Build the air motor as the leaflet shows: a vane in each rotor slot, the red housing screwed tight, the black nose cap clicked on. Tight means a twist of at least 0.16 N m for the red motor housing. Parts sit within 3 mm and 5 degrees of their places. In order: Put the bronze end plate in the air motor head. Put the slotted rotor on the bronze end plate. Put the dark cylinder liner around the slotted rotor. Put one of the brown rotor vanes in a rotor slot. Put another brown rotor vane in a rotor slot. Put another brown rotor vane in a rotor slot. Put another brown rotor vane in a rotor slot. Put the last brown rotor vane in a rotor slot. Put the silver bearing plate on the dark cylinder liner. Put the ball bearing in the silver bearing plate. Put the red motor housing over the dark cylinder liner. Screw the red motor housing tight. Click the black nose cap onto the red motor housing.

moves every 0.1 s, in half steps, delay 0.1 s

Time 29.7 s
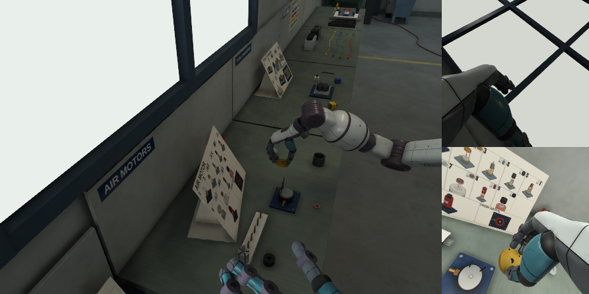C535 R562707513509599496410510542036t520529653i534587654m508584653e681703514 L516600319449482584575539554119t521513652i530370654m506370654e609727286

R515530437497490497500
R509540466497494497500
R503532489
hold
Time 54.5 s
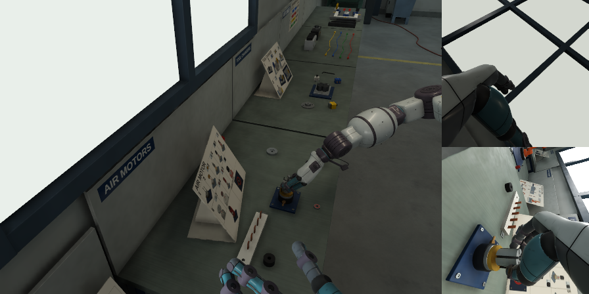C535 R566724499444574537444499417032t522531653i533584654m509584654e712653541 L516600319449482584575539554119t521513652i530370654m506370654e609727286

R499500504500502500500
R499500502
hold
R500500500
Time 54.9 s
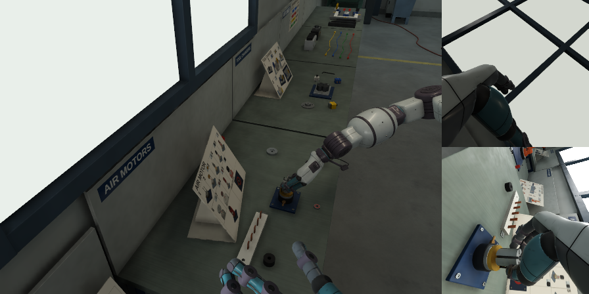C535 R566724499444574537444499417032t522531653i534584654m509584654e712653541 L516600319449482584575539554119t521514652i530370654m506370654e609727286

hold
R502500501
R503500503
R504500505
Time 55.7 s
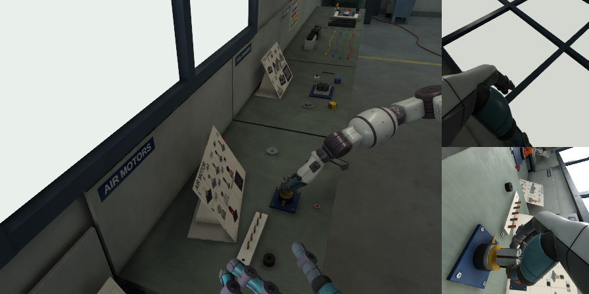C535 R566724499444574537444499417032t522531653i534584655m510584654e712653541 L516600319449482584575539554119t521514652i530370654m506370654e609727286

hold
R497500503
R497500503
R498500501
R499500502
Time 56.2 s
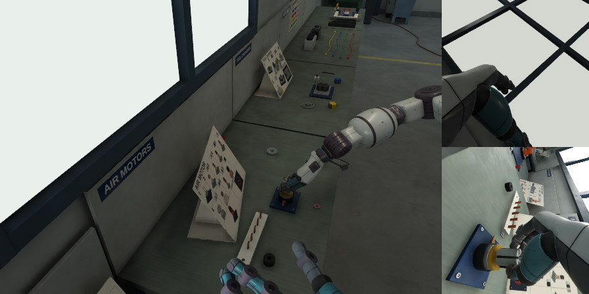C535 R566724499444574537444499417032t522531653i534584655m510584654e712653541 L516599319449482584575539554119t521513652i530370654m506370654e609727286

R501500504
hold
hold
hold
R499494502
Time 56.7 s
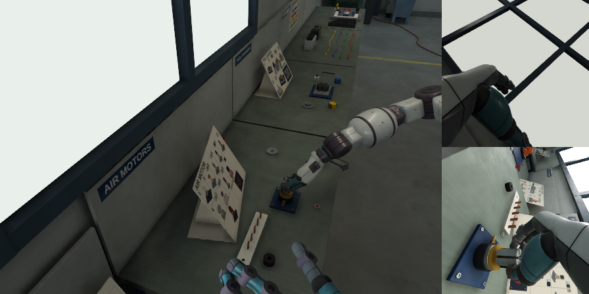C535 R566724499444574537444499417032t522531653i534584655m510584654e712653541 L516600319449482584575539554119t521514652i530370654m506370654e609727286

R499490502
R499490504
hold
hold
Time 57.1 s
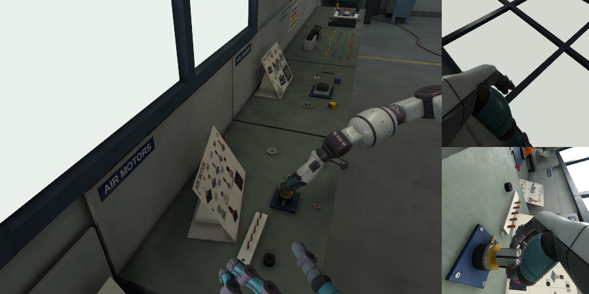C535 R566723499444574537444499417032t522531653i534584655m510584654e712653541 L516600319449482584575539554119t521514652i530370654m506370654e609727286

hold
R499496504498502501500
R499496504496504501500
R500496506
R500498506
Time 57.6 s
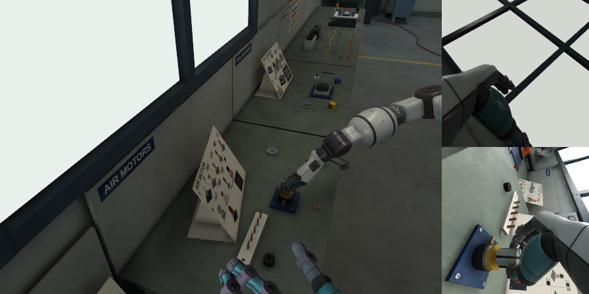C535 R566723499445575537443498418032t522531653i534584655m510584654e712653541 L516600319449482584575539554119t521514652i530370654m506370654e609727286

R500500506500502500500
R499502504
R499502504
R500502506
R500504506
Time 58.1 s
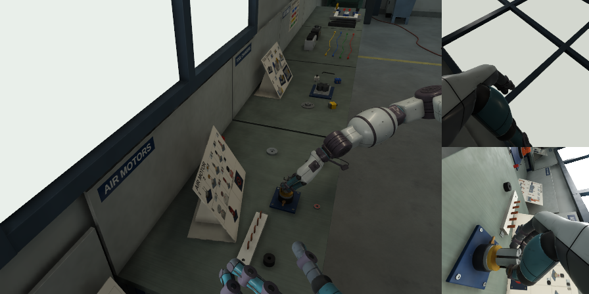C535 R566724499445575537442497418032t522532653i534585655m510584654e712653541 L516600319449482584575539554119t521514652i530370654m506370654e609727286

hold
R500506506
R500508506
R501500502500500500500
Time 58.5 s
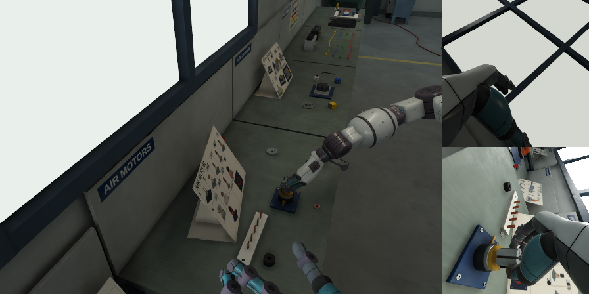C535 R566724499444575537442497418032t521532653i534584655m510584654e712653541 L516600319449482584575539554119t521513652i530370654m506370654e609727286

R499498504
hold
hold
hold
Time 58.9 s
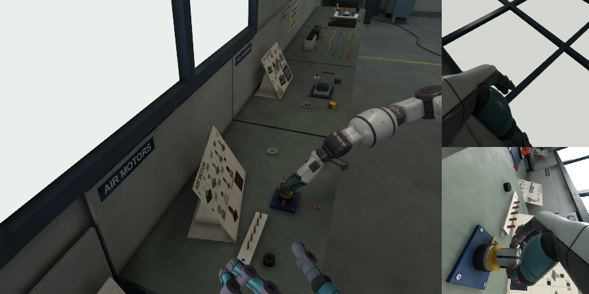C535 R566724499444575536443497418032t521532653i534584655m510584654e712653541 L516600319449482584575539554119t521513652i530370654m506370654e609727286

Rt504524493i499486496m498488496
R499500504500502500500
hold
R497500505
R497502505
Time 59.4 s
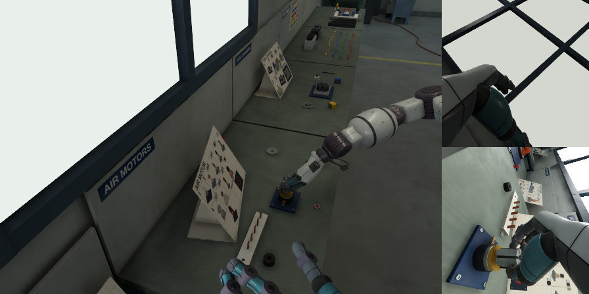C535 R566724499444575536443497418032t522532653i535585655m509584654e712653541 L516600319449482584575539554119t521513652i530370654m506370654e609727286

R499502504
R501500504
R501500504499502498500
R502502506
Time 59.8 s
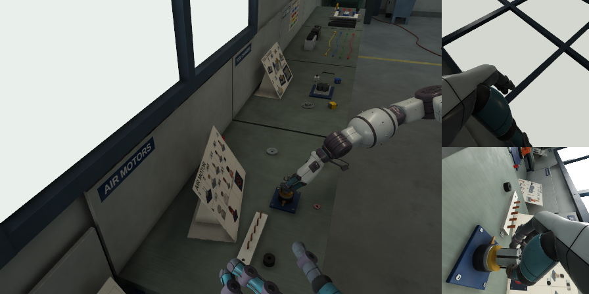C535 R566724499444575537443497418032t522532653i535585655m508584654e712653541 L516600319449482584575539554119t521513652i530370654m506370654e609727286

R502502508
hold
R500500508
R497500509
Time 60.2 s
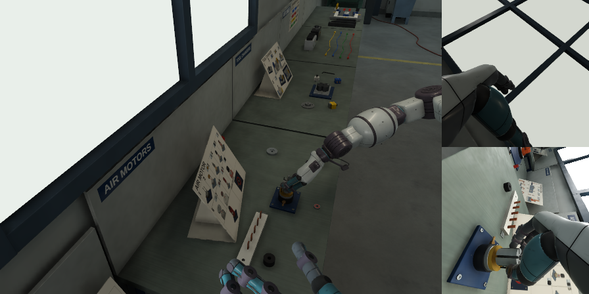C535 R566724499445575536442497418032t522532652i535585655m508584654e712653541 L516600319449482584575539554119t521514652i530370654m506370654e609727286

R497502509
R497502509
R496502507
R495500506
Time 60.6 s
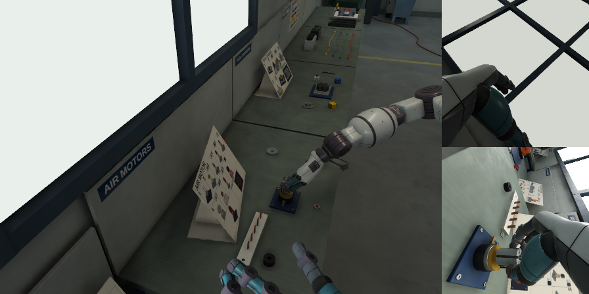C535 R566724499445575536443498418032t522532652i535585654m508584654e712653541 L516600319449482584575539554119t521513652i530370654m506370654e609727286

hold
R497502505
R500502506
hold
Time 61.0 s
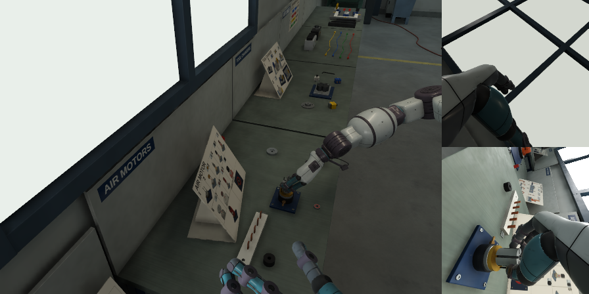C535 R566724499445575537442498418032t522532652i535585654m508584654e712653541 L516600319449482584575539554119t521513652i530370654m506370654e609727286

hold
R500496506
R500490506
hold
R498492507
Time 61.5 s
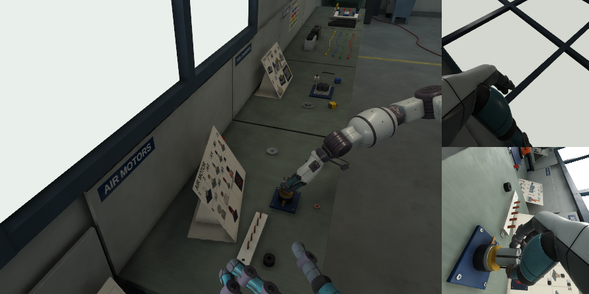C535 R566723499445575536442498418032t522532652i535585655m508584654e712653541 L516600319449482584575539554119t521513652i530370654m506370654e609727286

hold
hold
hold
R498496509501502504500
R499496511502500506500
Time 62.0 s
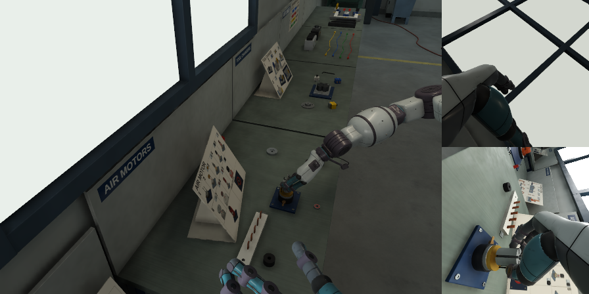C535 R566723499445575537443498418032t522532652i535585655m509585654e712653541 L516600319449482584575539554119t521514652i530370654m506370654e609727286

R499498511
hold
R499502511
R499504511
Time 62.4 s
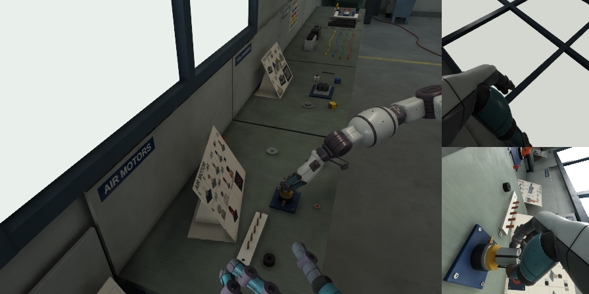C535 R566723499443574536443497418032t522532652i535585655m509585654e713653541 L516600319449482584575539554119t521513652i530370654m506370654e609727286

R499506511t503522494i497484496m500487496
R499506511
R501508510
R501508510
